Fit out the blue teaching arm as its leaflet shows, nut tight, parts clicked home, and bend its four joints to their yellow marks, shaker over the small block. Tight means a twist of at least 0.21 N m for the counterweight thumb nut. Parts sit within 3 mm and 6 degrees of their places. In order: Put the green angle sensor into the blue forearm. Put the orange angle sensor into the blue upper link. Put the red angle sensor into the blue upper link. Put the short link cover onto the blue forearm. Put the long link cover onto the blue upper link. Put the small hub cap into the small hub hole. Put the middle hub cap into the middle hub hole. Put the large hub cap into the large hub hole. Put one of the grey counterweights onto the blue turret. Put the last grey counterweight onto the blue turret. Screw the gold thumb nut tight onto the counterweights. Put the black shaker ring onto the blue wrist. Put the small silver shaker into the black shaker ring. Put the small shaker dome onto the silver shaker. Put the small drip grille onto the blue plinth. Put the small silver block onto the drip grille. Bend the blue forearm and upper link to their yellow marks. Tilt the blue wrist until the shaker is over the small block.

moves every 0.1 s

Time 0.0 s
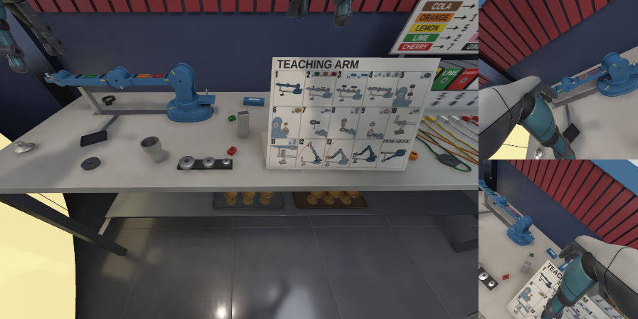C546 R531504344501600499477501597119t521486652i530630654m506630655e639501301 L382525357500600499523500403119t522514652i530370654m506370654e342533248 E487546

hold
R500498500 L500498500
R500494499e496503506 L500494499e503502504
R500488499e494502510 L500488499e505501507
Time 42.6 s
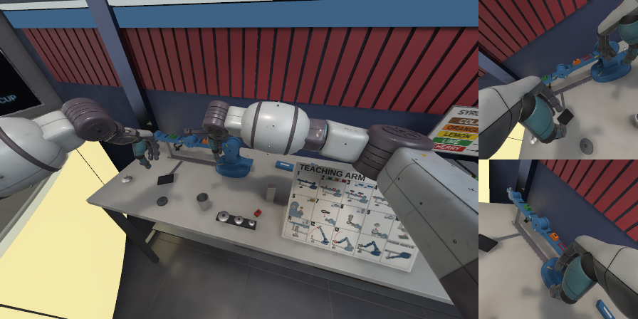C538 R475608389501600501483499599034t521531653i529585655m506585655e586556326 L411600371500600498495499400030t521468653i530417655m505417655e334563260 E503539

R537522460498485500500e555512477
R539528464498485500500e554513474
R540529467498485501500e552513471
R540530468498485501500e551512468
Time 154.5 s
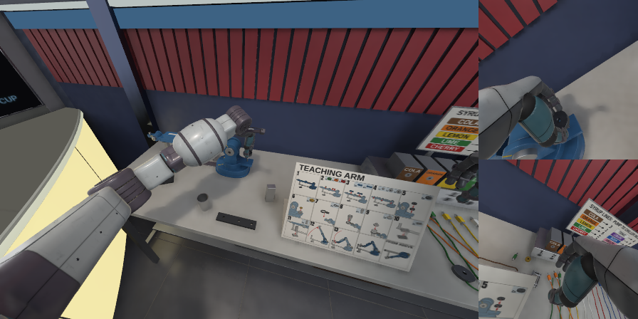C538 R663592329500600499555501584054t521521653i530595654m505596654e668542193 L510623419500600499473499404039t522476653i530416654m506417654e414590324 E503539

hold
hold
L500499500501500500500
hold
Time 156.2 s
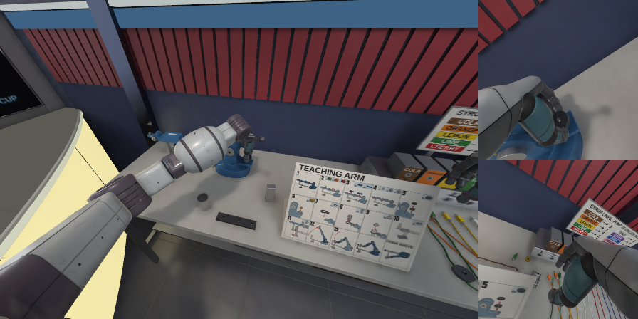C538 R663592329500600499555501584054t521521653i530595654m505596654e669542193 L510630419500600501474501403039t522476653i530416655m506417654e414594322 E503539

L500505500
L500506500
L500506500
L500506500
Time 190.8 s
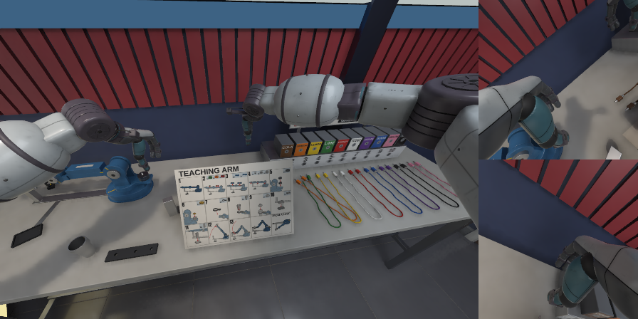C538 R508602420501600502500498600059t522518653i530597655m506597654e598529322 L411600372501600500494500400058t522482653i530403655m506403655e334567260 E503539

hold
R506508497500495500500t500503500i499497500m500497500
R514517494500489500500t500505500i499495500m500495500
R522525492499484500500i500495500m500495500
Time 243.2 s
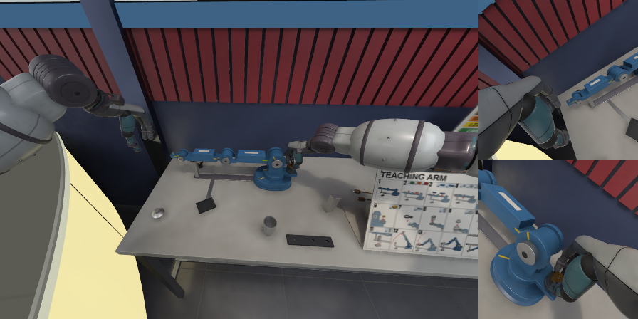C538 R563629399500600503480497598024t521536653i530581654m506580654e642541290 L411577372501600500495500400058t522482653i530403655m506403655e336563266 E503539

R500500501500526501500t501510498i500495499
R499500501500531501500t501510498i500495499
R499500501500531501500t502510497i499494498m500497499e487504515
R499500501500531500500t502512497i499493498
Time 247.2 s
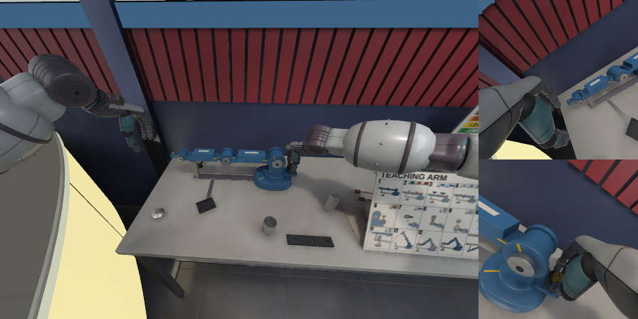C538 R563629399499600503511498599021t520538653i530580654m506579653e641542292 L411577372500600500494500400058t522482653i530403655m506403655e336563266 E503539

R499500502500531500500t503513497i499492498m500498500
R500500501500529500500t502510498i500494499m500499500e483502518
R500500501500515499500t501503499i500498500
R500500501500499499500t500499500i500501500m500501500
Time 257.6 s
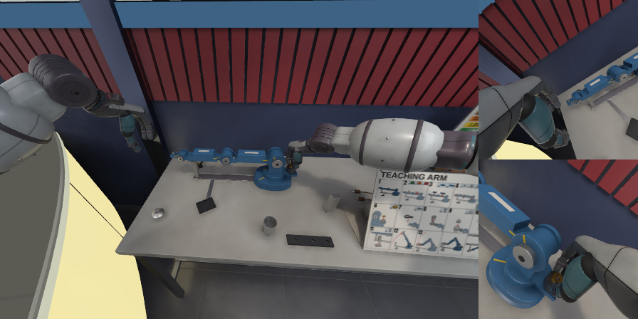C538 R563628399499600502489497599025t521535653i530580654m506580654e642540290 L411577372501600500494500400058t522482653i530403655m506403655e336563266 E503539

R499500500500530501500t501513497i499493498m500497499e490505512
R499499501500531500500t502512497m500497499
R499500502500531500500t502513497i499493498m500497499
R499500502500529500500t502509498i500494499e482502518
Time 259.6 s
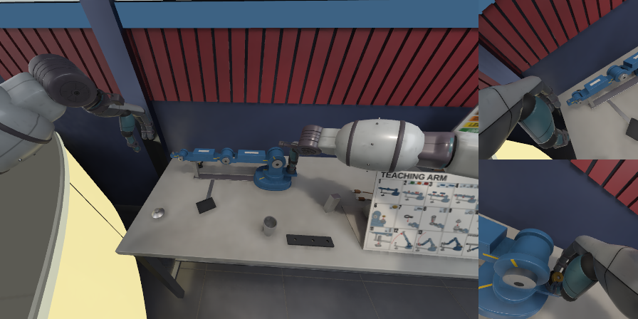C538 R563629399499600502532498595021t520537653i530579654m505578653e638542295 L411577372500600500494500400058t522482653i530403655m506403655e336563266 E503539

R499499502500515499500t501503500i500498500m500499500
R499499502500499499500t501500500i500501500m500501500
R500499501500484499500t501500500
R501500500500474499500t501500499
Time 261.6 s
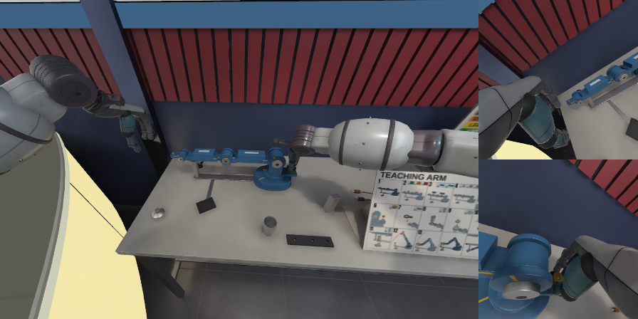C538 R563629400499600503543498590021t520537653i530578654m506578653e634543298 L411577372501600500494500400058t522482653i530403655m506403655e336563266 E503539

R499500501500496499500t503509498i499495499m500498500
R499500501500491499500t501503500i500498500m500499500
R499500500500482499500t499500500i501500500m500501500
R500500500500474499500t499500500i500501500e514496486
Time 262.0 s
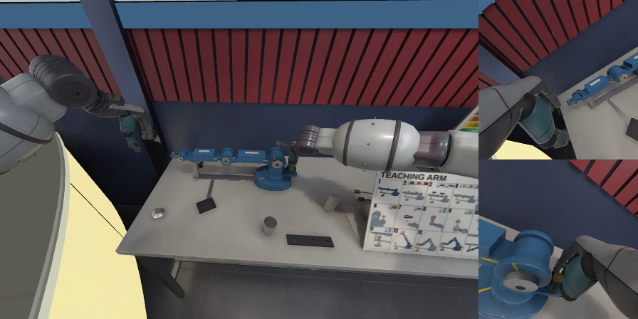C538 R563629399500600503526497596023t520536653i531579655m506579654e636542296 L411577372501600500494500400058t522482653i530403655m506403655e337563266 E503539

R501500500500470500500t500500499m500501500
R501500500500469500500t500499500i500501500m500501500
R501500500501469500500e511493487
R502500500501472500500t501501500i500498500m500501501
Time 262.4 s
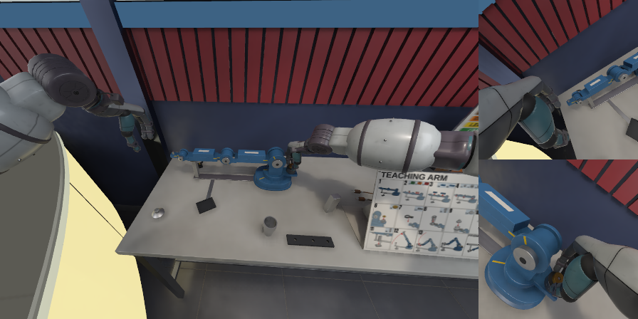C538 R563629399500600503483497599026t520534653i530580655m506580654e641540291 L411577372501600500494500400058t522482653i530403655m506403655e336563266 E503539

Rt501506499i499497499m500499500
R501500500500501501500t502511497i499494498m500498499
R500500500500516501500t501515496i500492497m500496498
R499499501499526501500i500492498m500497499
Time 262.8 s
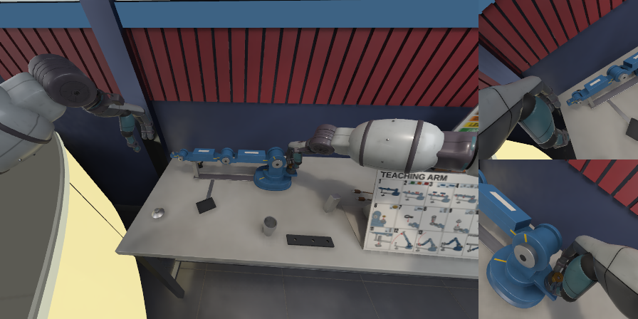C538 R563629399500600503489497599021t520537653i530578654m506578653e642540290 L411577372501600500494500400058t522482653i530403655m506403655e336563266 E503539

R499499501499531501500e489504513
R499499501500532501500
R499499501500531500500t503513497i499492498e484502517
R499499501500528500500t502509498i499494498
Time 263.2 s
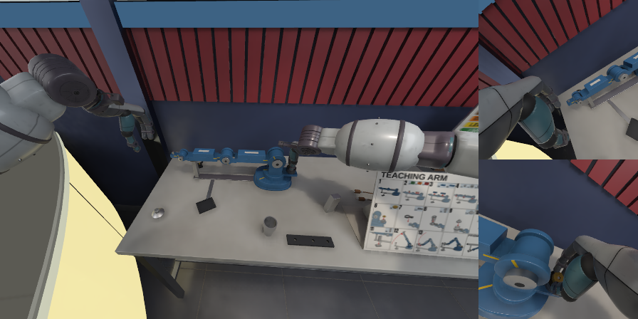C538 R563629399499600503533498595021t520537653i530578654m506579653e637542295 L411577372500600500494500400058t522482653i530403655m506403655e336563266 E503539

R499499501500515499500t501503500i500498500m500499500
R500500501500499499500t500499500i501500500m500501500
R500499500500484499500i500501500e508495492
R501500499500474499500i500501500m500501500
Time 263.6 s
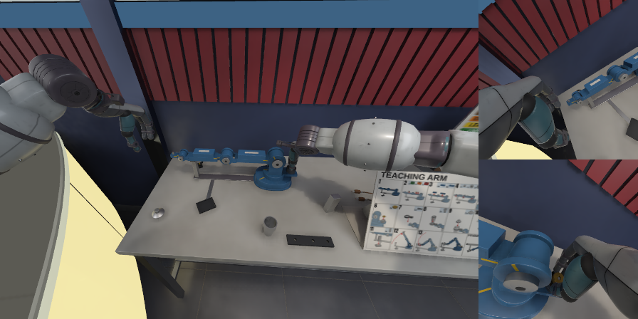C538 R563629399500600503527497596024t520535653i530579654m506580654e636542296 L411577372501600500494500400058t522482653i530403655m506403655e337563266 E503539

R501500499500470499500t500500499i500501500m500501500
R502501499500469499500e513495485
R501500500501468500500
R501499500501471500500t501499501i499499500m500500501
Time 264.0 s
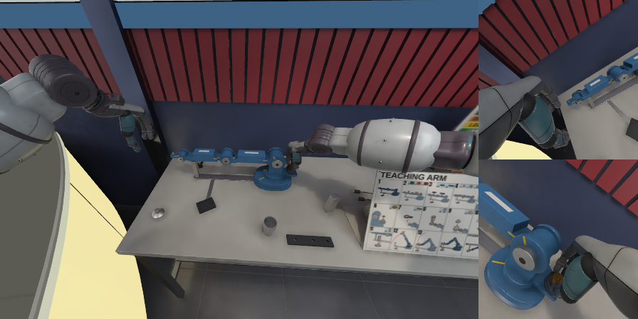C538 R563629399500600503483497598026t520534652i530580654m506580654e641540291 L411577372501600500494500400058t522482653i530403655m506403655e336563266 E503539

R501501500500485501500t502501501m500501501
R501500500500501501500t502507499i499496499m500499500
R500501500499516501500t502512497i500492498m500497499e497501504
R499500500499526501500t501509498i500494499
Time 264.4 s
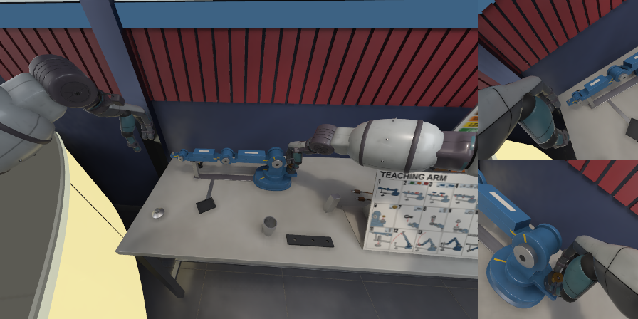C538 R563629399499600503489497599022t521536653i530579654m506579654e642540290 L411577372500600500494500400058t522482653i530403655m506403655e336563266 E503539

R499500501500531501500t501509498i500493498m500497499
R499500501500531501500t502510498i500492498e487504515
R499500501500531500500t502511497i500491497
R499500501500529500500t502509498i500494498
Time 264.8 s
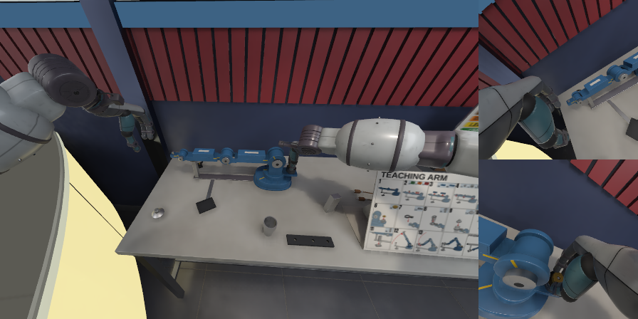C538 R563628399499600503533498594021t520537653i530578654m506578654e637541295 L411577372500600500494500400058t522482653i530403655m506403655e336563266 E503539

R499500501500515499500t501503500i499498500m500499500
R499500500500499499500t500499500i500501500m500501500
R500500500500484499500i500501500e507495492
R500500499500474499500t501499500i500501500m500502500
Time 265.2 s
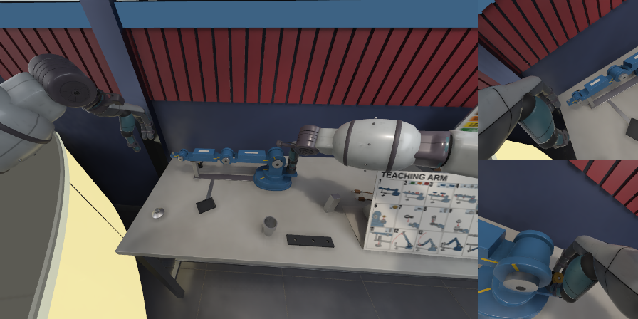C538 R563629399499600503527497596024t520535653i530579654m505579654e637542296 L411577372501600500494500400058t522482653i530403655m506403655e336563266 E503539

R501499500500469499500i500501500
R502501499500469499500e513495486
R501501500500469500500
R501500500501471500500t501500500i500499500m500500501
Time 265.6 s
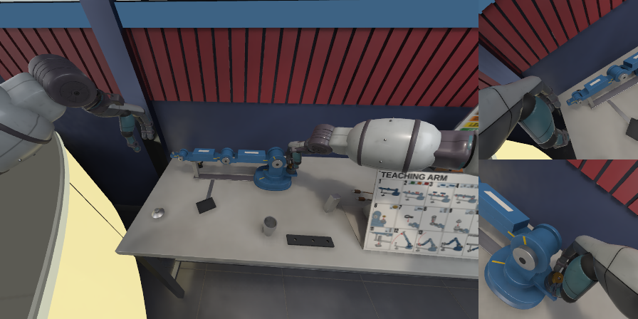C538 R563629399500600503483497599026t520534653i530580654m505580654e641540291 L411577372501600500494500400058t522482653i530403655m506403655e336563266 E503539

R501499500501485500500t501503500
R501499500500501501500t501508499i499496499m500499500
R500500500499516502500t501513497i499493498m501497498e497501503
R499500501500526501500t501509498i500495499m500498499
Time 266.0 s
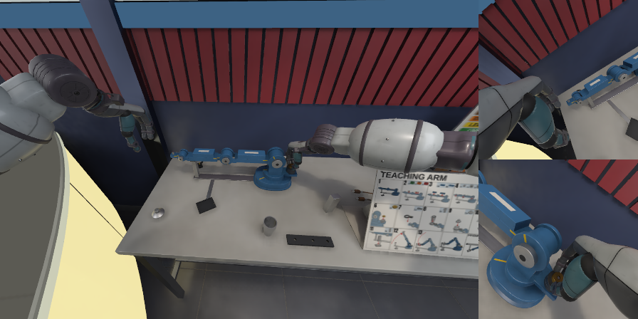C538 R563629399499600503489497599022t521537653i530579654m506579654e642540290 L411577372501600500494500400058t522482653i530403655m506403655e336563266 E503539

R499499501500530501500t502509498i500493499m500498500
R499500501500531501500t502511498i500493498m500498500e486504516
R499500501500531500500t502512497i499492497m500497499
R499500501499529500500
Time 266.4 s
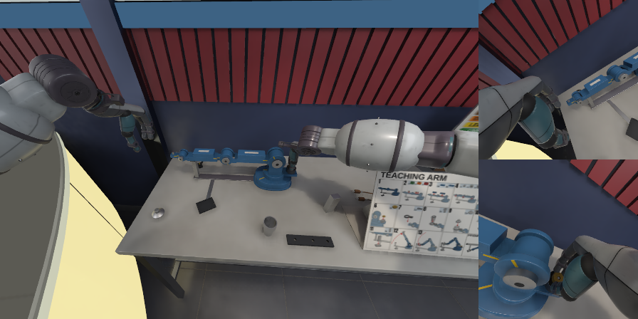C538 R563629399499600503533498595021t520537653i530578654m506578654e637542295 L411577372500600500494500400058t522482653i530403655m506403655e336563266 E503539

R499500501499519499500t503511497i499494498m500498499
R499499501500508499500t503510498
hold
Rt503511497i500493498
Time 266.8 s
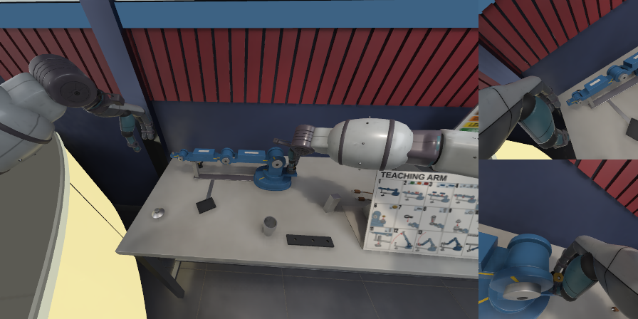C538 R563629399499600503544498590021t520537653i529578654m505578654e634543298 L411577372500600500494500400058t522482653i530403655m506403655e336563266 E503539

Rt502508498i500495499m500499500
R500500500500496500500t501503500i500498500
R500500499500491499500t500499500i500501500m500501500
R501500499500484499500e509495491
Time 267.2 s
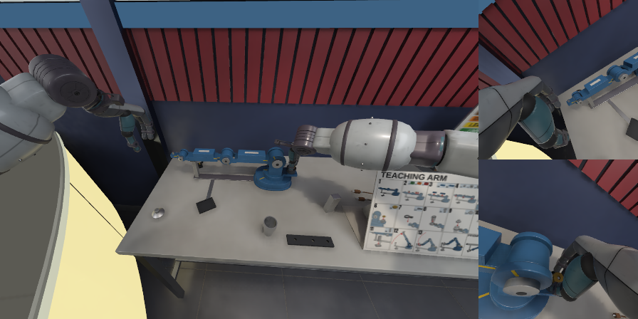C538 R563629399500600503536497593024t520536653i530580654m505579654e635543297 L411577372501600500494500400058t522482653i530403655m506403655e337563266 E503539

R501500499500478500500t500499500m500501500
R501500500500474500500i500501500m500501500
R501500499500473500500t500498500i500502500m500503500e513496486
R501500499500473500500
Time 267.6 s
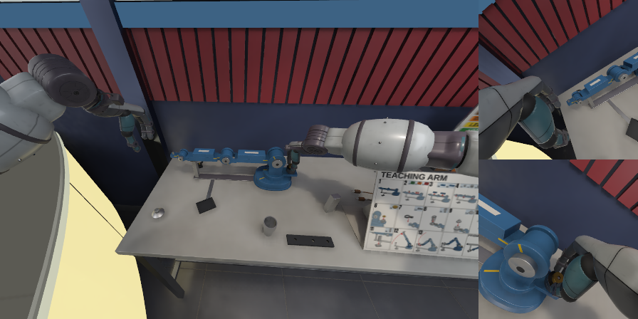C538 R563628399500600503500497600027t520534653i530582654m505581654e640540293 L411577372501600500494500400058t522482653i530403655m506403655e336563266 E503539

R501500500501475500500t500498500m500501500
R501500500501484500500m500501500
Rt501500500
Ri500501500
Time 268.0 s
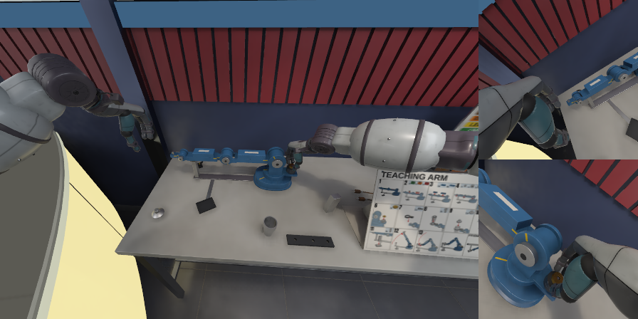C538 R563628399500600504481497598029t521533653i530582654m505582654e642539290 L411577372501600500494500400058t522482653i530403655m506403655e336563266 E503539

Rt501503500i500499500m500499501
Rt501506500i500496500m500496501
hold
Rt501500500i500496500m500494500
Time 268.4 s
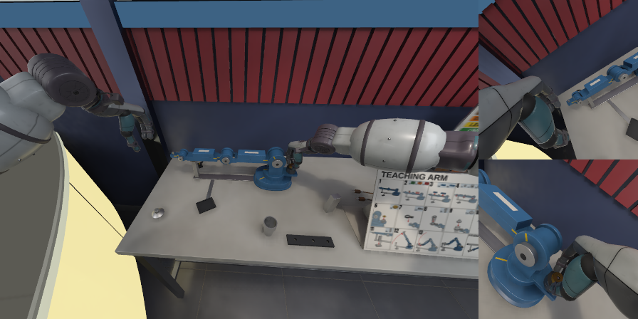C538 R563628399500600503482497598023t521536654i530580655m505579655e642539290 L411577372501600500494500400058t522482653i530403655m506403655e336563266 E503539

Ri500501500m500494500
Rm500494500
Rt501514497i500492498m501497498
Rt502524493i500485496m501495496
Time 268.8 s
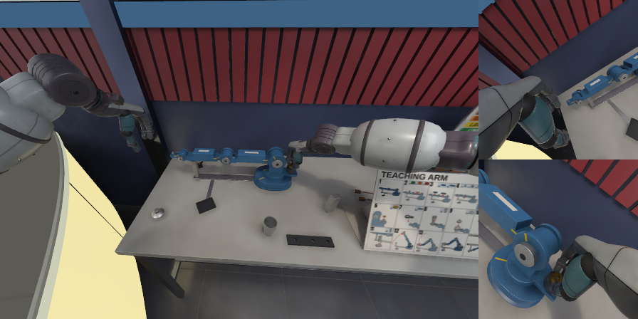C538 R563628399500600503482497598021t522536653i530579654m506576655e642539289 L411577372501600500494500400058t522482653i530403655m506403655e336563266 E503539

Rt502525492i500485496m501494496
hold
Rm500492497
Ri499485495
Rt502524492
hold
R500500500499502500500t502526492i499484495m501492497
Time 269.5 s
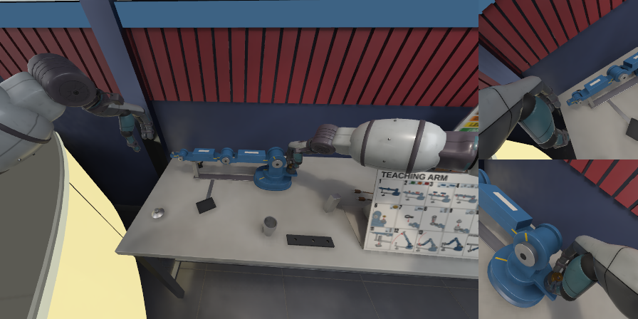C538 R563628399500600503482497598019t522538653i530578654m505576654e642540289 L411577372501600500494500400058t522482653i530403655m506403655e336563266 E503539

R500500501499505500500
R500500501500507500500t502527491i499483494m501491496
R500500500500508500500t503529490i499482494e498499502
R500500500500508500500t504532488i499480493m501489496
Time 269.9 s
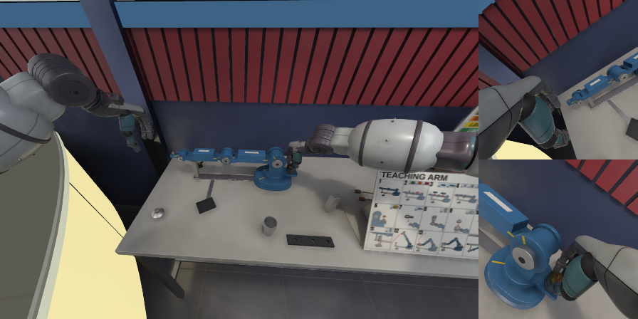C538 R563628399500600503490497599019t521538653i530578654m505576654e642540290 L411577372501600500494500400058t522482653i530403655m506403655e336563266 E503539

R500500500500507500500
R500500500500507500500
R500500500500507500500m501489495
R500500500500507500500
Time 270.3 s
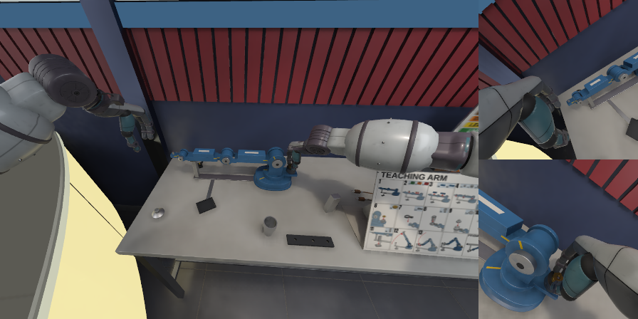C538 R563629399499600503501497600019t521538653i531578654m506576655e641541291 L411577372501600500494500400058t522482653i530403655m506403655e337563266 E503539

R500500500500507500500
R500500500500508500500
R500500500500508500500
R500500500500507500500
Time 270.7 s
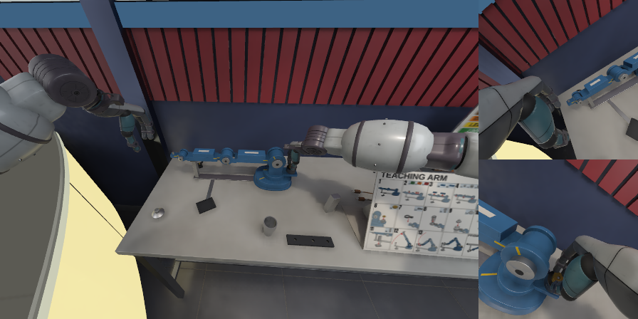C538 R563628399499600503512497599019t521538653i531578654m506576655e640542293 L411577372501600500494500400058t522482653i530403655m506403655e336563266 E503539

R500500500500507500500e496498504
R500500500500507501500t506532488
R500500500500507500500
R499500500500507500500
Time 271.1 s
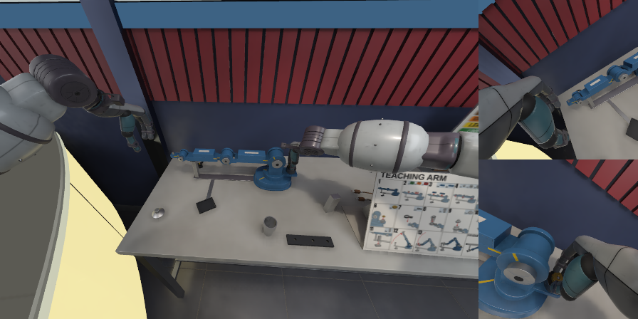C538 R563629399499600503521497598019t522538653i531578654m506576655e639542294 L411577372501600500494500400058t522482653i530403655m506403655e336563266 E503539

R499500500500508500500
R499500500500508500500
R499500500500507500500
R499500500499507500500
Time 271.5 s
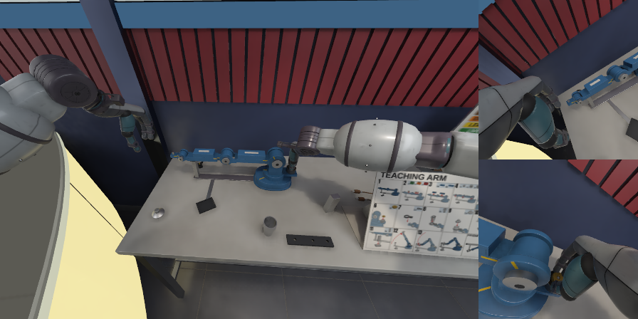C538 R563629399499600504532497595019t522538653i531578655m506576655e637543296 L411577372500600500494500400058t522482653i530403655m506403655e336563266 E503539

R499500500499507500500
R499500501500507500500
R499500500500507500500e495498505
hold
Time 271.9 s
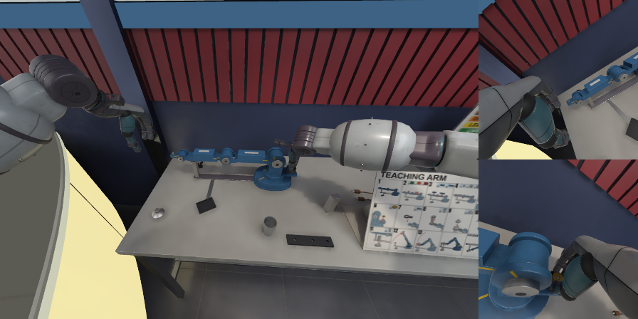C538 R563629399499600503541497591019t522538653i531578655m506576654e635543298 L411577372500600500494500400058t522482653i530403655m506403655e336563266 E503539

hold
hold
hold
R499500500500496500500t504524492i499484495m500492497
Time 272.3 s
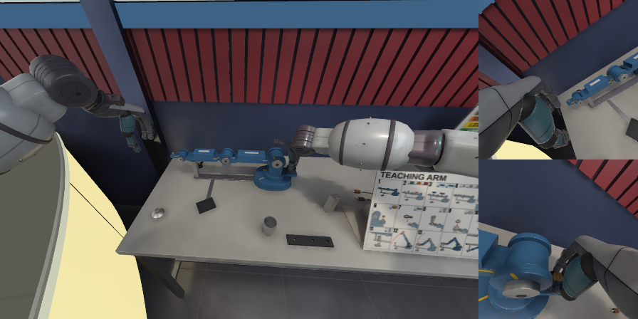C538 R563629399500600503542497591019t522538653i531578655m506576654e635542298 L411577372501600500494500400058t522482653i530403655m506403655e336563266 E503539

R499500500500492500500t501508498i499495499m500497499
R499500500500484500500t500499500i500501500m500501500
R499501500500478500500e512497488
R500501500500475500500m500501500
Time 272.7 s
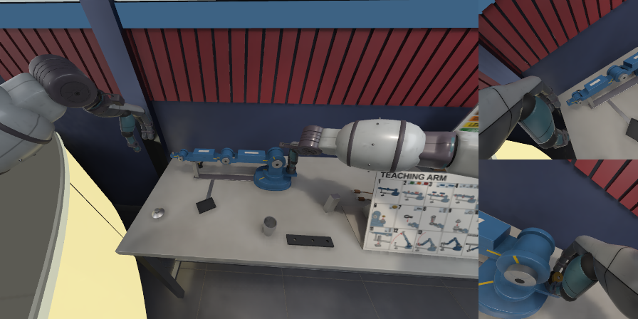C538 R563629399500600503518497598023t522536653i531580655m506578655e638542295 L411577372501600500494500400058t522482653i530403655m506403655e336563266 E503539

R500500500500475500500t500499500i500500499
R500499500500474500500t500497500i500503500m501503500e510495488
R501500500501476500500t500496500i500505500m501506500
R501499500501485500500i499504500m500506499
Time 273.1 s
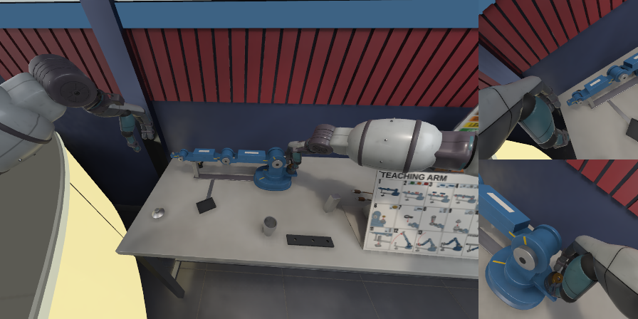C538 R563629399500600504484496599030t522532653i531584655m506583655e642540291 L411577372501600500494500400058t522482653i530403655m506403655e336563266 E503539

Rt500499500i499501500m500503500
R501500500500499501500i499499500m499500500
Rt500503500m500498500
R500501500t500506500i500496500m500495500
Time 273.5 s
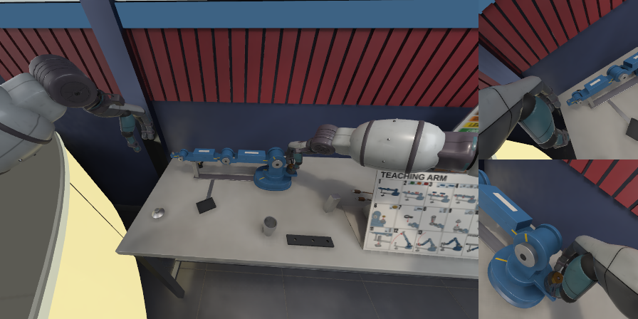C538 R563629399499600504482496598029t522533653i530583655m506583655e642540290 L411577372501600500494500400058t522482653i530403655m506403655e337563266 E503539

Ri500495500m500495500
Rt499500500i500495500m500495500
Rt500499500i500495500m500495500
Rt500501500i500499500m500499500
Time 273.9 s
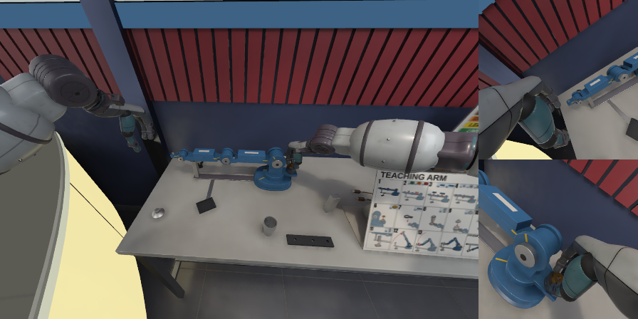C538 R563629399499600504482496598024t521534654i530579655m506578655e642540290 L411577372501600500494500400058t522482653i530403655m506403655e336563266 E503539

Rt501514496i500493497m500497498
Rt503527492i500486495m500494497
Rt504534488i499480493m500490496
hold
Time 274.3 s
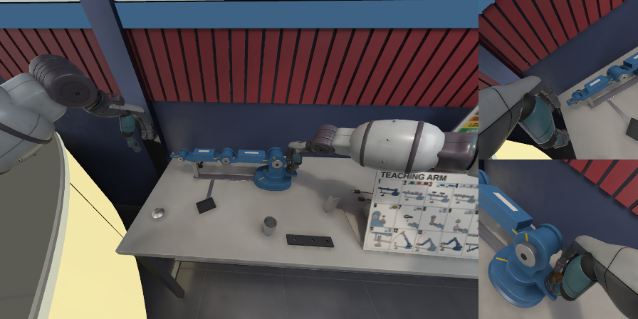C538 R563629399499600503482496598019t522538653i530578654m505577654e642540290 L411577372501600500494500400058t522482653i530403655m506403655e336563266 E503539

Ri499480493m501490496
hold
hold
R500500501500502500500
R500500501500504500500
